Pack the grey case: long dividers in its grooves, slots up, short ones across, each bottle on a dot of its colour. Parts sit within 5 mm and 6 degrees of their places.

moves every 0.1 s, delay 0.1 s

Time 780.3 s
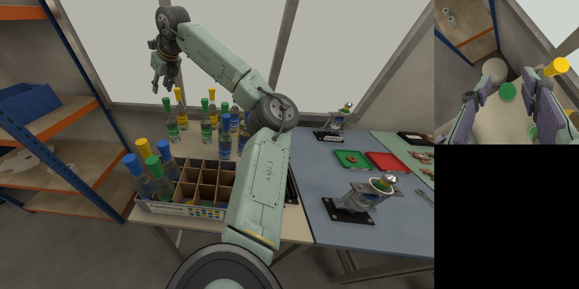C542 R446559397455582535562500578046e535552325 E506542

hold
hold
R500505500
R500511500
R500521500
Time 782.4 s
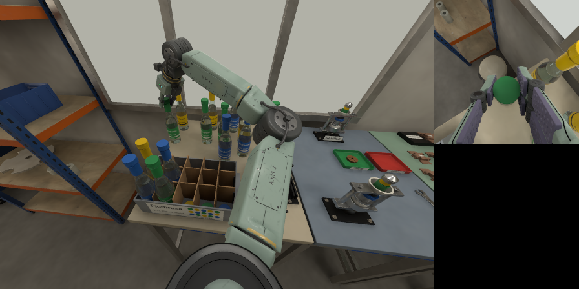C542 R445576398455582536563500578030e540560326 E506542

R500499500
R500493500
R500485499
R500470495
R501458489501498500500
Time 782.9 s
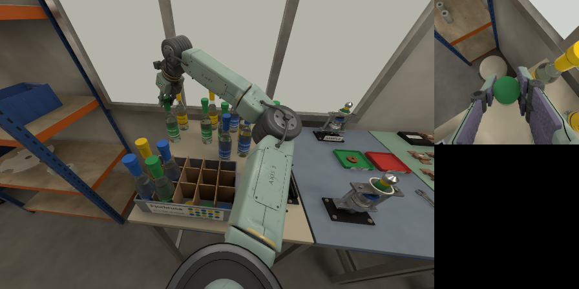C542 R446574397455582536563500578030e540559326 E506542

R502457477501493501500
R502460464501488501500
R503466454500485500500e511494492
R503469450500484500500
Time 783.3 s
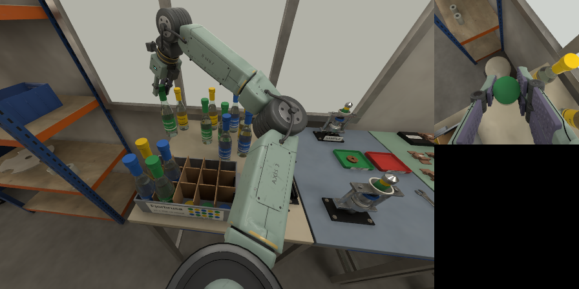C542 R446558389452582532556500583030e540552323 E506542

R503475448500484500500
R504479446500484500500
R504485445500484500500
R504490444500484500500
